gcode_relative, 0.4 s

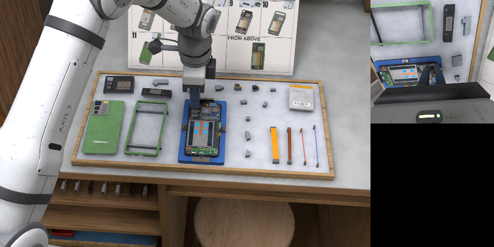R 610 -182 48, 0 0 -100, 99 12 0, 14. Base. Camera -281 -346 912, 68 14 -72, 19 -98 -1

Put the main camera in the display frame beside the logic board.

G91 G1 X0.3 Y0.0 Z-9.4 A0.0 B0.0 C0.0 S0.0
